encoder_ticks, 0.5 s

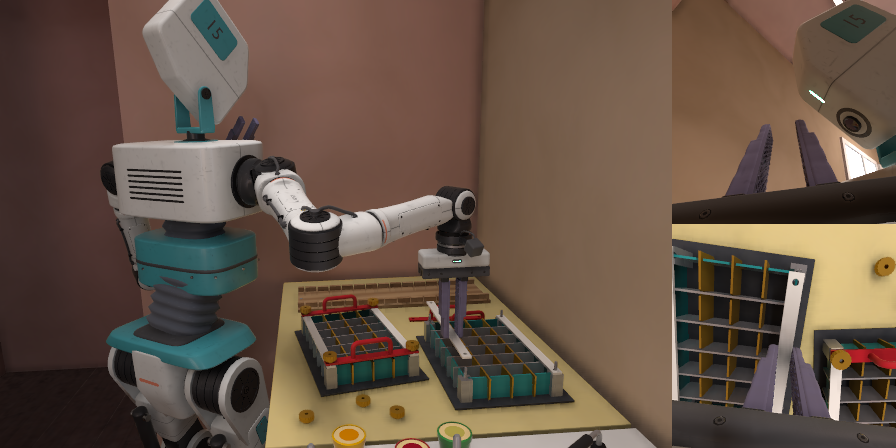R joints 105 138 -98 111 -99 95 121, 103 -613 918, 1 0 -100, -54 84 0, 16. L joints 13 11 -31 139 -49 33 -52, 233 -27 1330, -14 -65 74, -92 36 14, 30. Torso joints 383. Base. Camera -838 -883 1347, 85 48 -21, 48 -87 -3
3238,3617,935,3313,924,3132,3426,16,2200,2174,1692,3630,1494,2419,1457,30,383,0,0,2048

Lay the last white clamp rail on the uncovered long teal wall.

3242,3639,919,3307,907,3120,3395,0,2197,2174,1693,3630,1495,2421,1455,30,384,0,0,2048
